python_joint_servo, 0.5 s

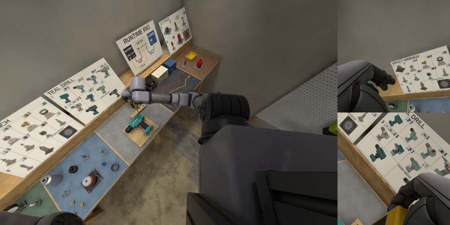R joints -1 39 116 22 -78 31, 469 -445 1085, -2 -1 -100, 96 -27 -2, 35, tips 7 21 123, 23 70 125, 5 73 126, -13 76 122, -32 66 109. L joints 83 -23 67 162 115 -170, 621 -50 1498, 0 0 -100, -100 0 0, 96, tips 15 12 123, 26 -105 124, 5 -106 125, -16 -106 122, -40 -102 103. Torso joints 789. Base. Head -83 62. Camera 168 -63 1723, 6 -46 -89, -99 -12 0
right.servo_j([-0.018, 0.682, 2.025, 0.390, -1.368, 0.545])
right.gripper.move(0.035)
right.move_thumb(0.007, 0.021, 0.123)
right.move_index(0.023, 0.070, 0.125)
right.move_middle(0.005, 0.073, 0.126)
right.move_ring(-0.013, 0.076, 0.122)
right.move_little(-0.032, 0.066, 0.109)
left.servo_j([1.457, -0.409, 1.164, 2.836, 1.999, -2.968])
left.gripper.move(0.096)
left.move_thumb(0.015, 0.012, 0.123)
left.move_index(0.026, -0.105, 0.124)
left.move_middle(0.005, -0.106, 0.125)
left.move_ring(-0.016, -0.106, 0.122)
left.move_little(-0.040, -0.102, 0.103)
torso.move(0.789)
base.move(0.000, 0.000, 0.000)
head.move(-1.449, 1.088)

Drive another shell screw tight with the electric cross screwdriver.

right.servo_j([-0.014, 0.699, 2.040, 0.402, -1.384, 0.556])
right.gripper.move(0.020)
right.move_thumb(0.014, 0.065, 0.105)
right.move_index(0.020, 0.045, 0.116)
right.move_middle(0.005, 0.058, 0.120)
right.move_ring(-0.012, 0.069, 0.121)
